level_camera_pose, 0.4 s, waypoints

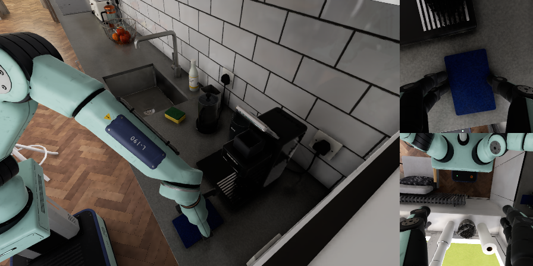R -565 147 -80, 0 100 0, 83 0 55, 152, tips 0 -92 177, 15 90 178, -15 90 178. L 2 654 237, 14 99 9, 43 2 -90, 84, tips 0 57 176, 15 -51 178, -15 -50 178. Camera 678, 0 73 69, 100 -1 0
R359537230500600500583500555152t500500500i500500500m500500500 L500663309514599509543502410084t500500500i500500500m500500500

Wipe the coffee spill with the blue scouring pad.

L491664326514599510543504410082t500497500m500499501
